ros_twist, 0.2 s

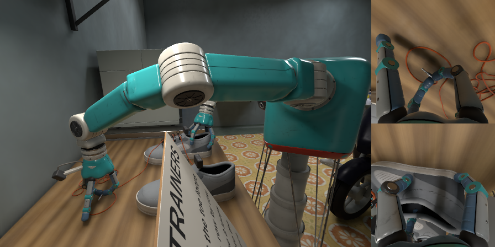R 370 172 53, 9 39 -92, -99 16 -3, 92, tips 0 -57 123, 59 0 123, 0 48 123, -54 0 123. L 519 539 13, -1 1 -100, 90 44 0, 0, tips 0 7 110, 92 0 112, 0 -7 111, -92 0 112. Base. Camera 100 817 364, 43 -85 -30, -89 -45 -3

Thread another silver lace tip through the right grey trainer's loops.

right_twist: {linear: {x: 0.000, y: 0.000, z: 0.000}, angular: {x: 0.00, y: 0.00, z: 0.00}}
right_gripper: {position: 0.077}
right_thumb: {thumb_x: 0.000, thumb_y: 0.000, thumb_z: 0.000}
right_index: {index_x: 0.000, index_y: 0.000, index_z: 0.000}
right_middle: {middle_x: 0.000, middle_y: 0.000, middle_z: 0.000}
right_ring: {ring_x: 0.000, ring_y: 0.000, ring_z: 0.000}
left_twist: {linear: {x: 0.004, y: -0.001, z: 0.073}, angular: {x: 0.00, y: 0.00, z: 0.00}}
left_gripper: {position: 0.000}
left_thumb: {thumb_x: 0.000, thumb_y: -0.005, thumb_z: -0.005}
left_index: {index_x: -0.006, index_y: 0.000, index_z: 0.001}
left_middle: {middle_x: 0.000, middle_y: 0.005, middle_z: -0.005}
left_ring: {ring_x: 0.009, ring_y: 0.000, ring_z: 0.003}
cmd_vel: {linear: {x: 0.000, y: 0.000}, angular: {z: 0.00}}
